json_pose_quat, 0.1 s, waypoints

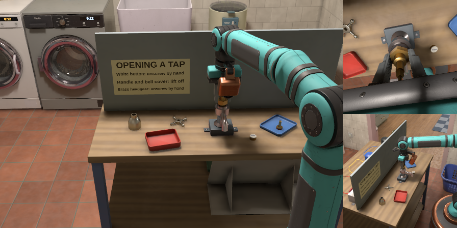R 596 -75 987, 0 0 -100, -36 -93 0, 33. Camera -413 582 1646, 78 -35 -52, -42 -91 -2
{"arm": {"position": [0.596, -0.075, 0.987], "rotation": [0.002, -0.983, 0.182, 0.002], "gripper": 0.033}}

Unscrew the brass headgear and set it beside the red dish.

{"arm": {"position": [0.596, -0.075, 1.017], "rotation": [0.002, -0.982, 0.191, 0.001], "gripper": 0.025}}
